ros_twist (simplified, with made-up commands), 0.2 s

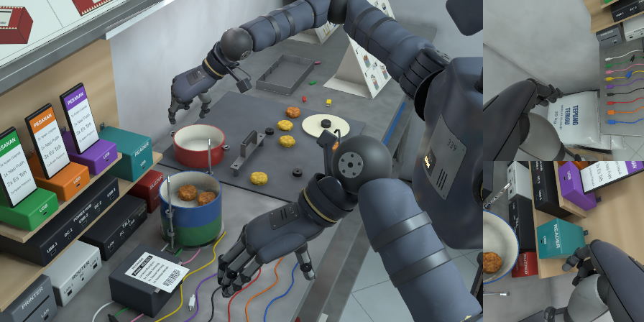R 587 -374 265, 11 -31 -94, 94 33 0, 39, tips 15 9 124, 15 83 125, 6 43 74, -10 40 66, -21 39 59. L 475 270 374, 0 0 -100, -100 0 0, 96, tips 15 12 123, 21 -106 124, 4 -106 125, -13 -107 122, -28 -104 102. Base. Camera 575 861 973, -8 -82 -56, -100 8 2

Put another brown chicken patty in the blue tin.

right_twist: {linear: {x: -0.069, y: -0.231, z: -0.019}, angular: {x: 0.34, y: 0.15, z: 0.08}}
right_gripper: {position: 0.040}
right_thumb: {thumb_x: 0.000, thumb_y: 0.000, thumb_z: 0.000}
right_index: {index_x: 0.000, index_y: 0.000, index_z: 0.000}
right_middle: {middle_x: 0.000, middle_y: 0.000, middle_z: 0.000}
right_ring: {ring_x: 0.000, ring_y: 0.000, ring_z: 0.000}
right_little: {little_x: 0.000, little_y: 0.000, little_z: 0.000}
left_twist: {linear: {x: 0.000, y: 0.000, z: 0.000}, angular: {x: 0.00, y: 0.00, z: 0.00}}
left_gripper: {position: 0.096}
left_thumb: {thumb_x: 0.000, thumb_y: 0.000, thumb_z: 0.000}
left_index: {index_x: 0.000, index_y: 0.000, index_z: 0.000}
left_middle: {middle_x: 0.000, middle_y: 0.000, middle_z: 0.000}
left_ring: {ring_x: 0.000, ring_y: 0.000, ring_z: 0.000}
left_little: {little_x: 0.000, little_y: 0.000, little_z: 0.000}
cmd_vel: {linear: {x: 0.000, y: 0.000}, angular: {z: 0.00}}
